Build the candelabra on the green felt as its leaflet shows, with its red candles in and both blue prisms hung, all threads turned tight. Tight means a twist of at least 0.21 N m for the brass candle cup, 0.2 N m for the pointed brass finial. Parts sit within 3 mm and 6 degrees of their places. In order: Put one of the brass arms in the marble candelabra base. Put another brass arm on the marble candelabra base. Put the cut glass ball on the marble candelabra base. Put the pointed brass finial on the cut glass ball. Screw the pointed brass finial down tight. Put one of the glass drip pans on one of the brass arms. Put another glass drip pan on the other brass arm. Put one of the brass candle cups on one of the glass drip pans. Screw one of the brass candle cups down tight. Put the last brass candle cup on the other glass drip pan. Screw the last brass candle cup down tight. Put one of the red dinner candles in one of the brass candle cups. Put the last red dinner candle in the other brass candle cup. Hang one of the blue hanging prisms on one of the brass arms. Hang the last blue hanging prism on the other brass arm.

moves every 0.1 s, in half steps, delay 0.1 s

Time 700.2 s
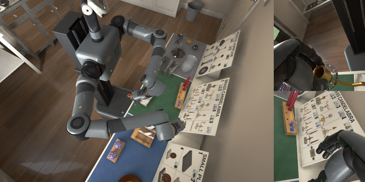C563 R546694290499600500589501546060t516508624i527585624m506585625r487540566e437635278 L499701340503600505600496503021t517471623i525432625m506436624r487458557e530647421

hold
L502500501500498500500t500491497r500499500
L502500501500484500500t500496499i500503499m500502499
L501500503501462498500t500501500i500499500m500499500r500501500
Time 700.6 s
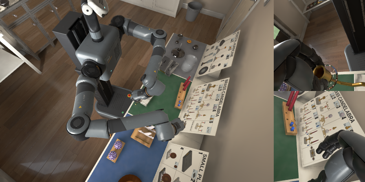C563 R546694290499600500589501546060t516508624i527585624m506585625r487540566e437635278 L499701340503600506600496506021t517472623i525432625m506436624r486458557e530647421

L501500503499434497500r500501500e523484553
L499502502497410497500t501501500i500498500m500498500
L498500504497400497500t501502500i500497500m500498500e521452579
L498500504497400497500t501503500i500497500m500497500
